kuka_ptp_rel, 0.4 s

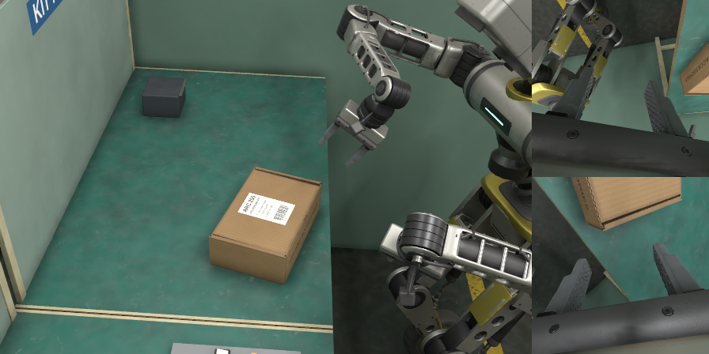R joints 107 28 -97 119 -102 101 32, 422 -118 180, 42 -28 -86, 72 -48 50, 70. L joints 82 60 -66 83 119 -108 -102, 425 285 202, -27 -49 -83, 73 -66 16, 57. Torso joints 355. Base. Camera 910 1021 1028, -21 -77 -60, -97 25 3

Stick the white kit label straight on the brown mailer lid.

END
